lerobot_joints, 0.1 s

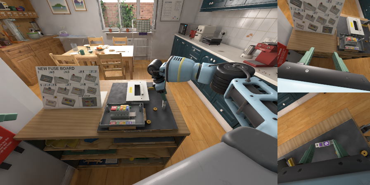R joints 113 39 -102 77 -93 105 162, 530 -346 119, -23 -34 -91, -83 56 0, 62. L joints 116 81 -74 130 -93 69 27, 452 307 301, 61 -28 -74, -42 -91 0, 62. Torso joints 464. Base. Head -20 40. Camera 157 -29 531, 72 -26 -64, -33 -94 0
{"right_j1.pos": 112.7, "right_j2.pos": 38.8, "right_j3.pos": -101.8, "right_j4.pos": 77.4, "right_j5.pos": -92.8, "right_j6.pos": 104.7, "right_j7.pos": 161.6, "right_grip.pos": 56, "left_j1.pos": 115.7, "left_j2.pos": 80.9, "left_j3.pos": -73.5, "left_j4.pos": 130.0, "left_j5.pos": -92.8, "left_j6.pos": 69.0, "left_j7.pos": 27.4, "left_grip.pos": 56, "t1.pos": 463.5, "forward.pos": 0.0, "left.pos": 0.0, "turn_left.pos": 0.0, "pan.pos": -19.6, "tilt.pos": 39.9}

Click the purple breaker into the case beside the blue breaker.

{"right_j1.pos": 110.6, "right_j2.pos": 38.3, "right_j3.pos": -102.2, "right_j4.pos": 76.8, "right_j5.pos": -93.8, "right_j6.pos": 102.8, "right_j7.pos": 162.0, "right_grip.pos": 56, "left_j1.pos": 115.7, "left_j2.pos": 80.9, "left_j3.pos": -73.5, "left_j4.pos": 130.0, "left_j5.pos": -92.8, "left_j6.pos": 69.0, "left_j7.pos": 27.5, "left_grip.pos": 56, "t1.pos": 463.4, "forward.pos": 0.0, "left.pos": 0.0, "turn_left.pos": 0.0, "pan.pos": -19.4, "tilt.pos": 39.9}
